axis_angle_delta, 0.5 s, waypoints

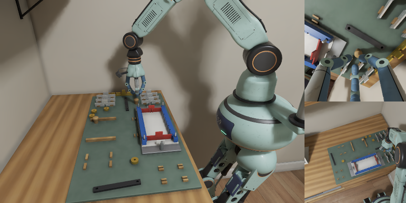R 459 -196 936, -4 2 -100, 1 -100 -2, 19, tips 0 -17 146, 15 9 146, -15 9 146. Base. Camera 524 690 1353, -14 -87 -47, -99 15 2

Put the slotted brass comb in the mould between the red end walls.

position: 6.5 -11.3 -1.4; rotation: -0.48 -0.87 -0.09 2.9; gripper: 1.9; thumb: 0.0 0.0 0.0; index: 0.0 0.0 0.0; middle: 0.0 0.0 0.0
